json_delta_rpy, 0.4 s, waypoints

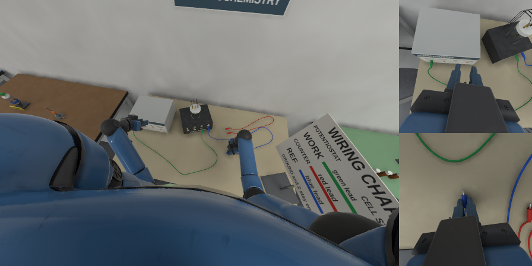R 460 -118 18, -8 15 -99, 90 44 0, 11. L 443 424 239, 66 -6 -75, -8 -100 0, 24. Base. Camera 94 14 882, 47 11 -87, 22 -98 0

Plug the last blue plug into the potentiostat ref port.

{"right": {"position": {"x": 0.8, "y": 1.9, "z": 29.3}, "rotation": {"roll": 0.3, "pitch": 0.0, "yaw": -8.8}, "grip": 0.00}, "left": {"position": {"x": -0.1, "y": 0.0, "z": 0.1}}, "base": {"forward": 0.1, "left": 0.1, "turn_left": 0.0}}
